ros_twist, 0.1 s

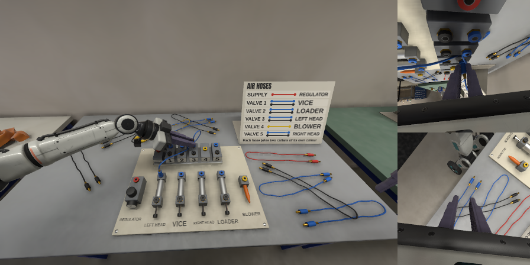R 271 -462 196, -17 30 -94, 87 50 0, 27. L 534 25 90, 23 -76 -60, 96 28 1, 13. Base. Head -1 44. Camera 152 -1 515, 72 -1 -69, -1 -100 0

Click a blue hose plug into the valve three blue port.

right_twist: {linear: {x: 0.000, y: 0.000, z: 0.000}, angular: {x: 0.00, y: 0.00, z: 0.00}}
right_gripper: {position: 0.027}
left_twist: {linear: {x: -0.005, y: -0.001, z: 0.000}, angular: {x: 0.02, y: 0.02, z: 0.00}}
left_gripper: {position: 0.027}
cmd_vel: {linear: {x: 0.000, y: 0.000}, angular: {z: 0.00}}
head: {pan: 0.00, tilt: 0.00}
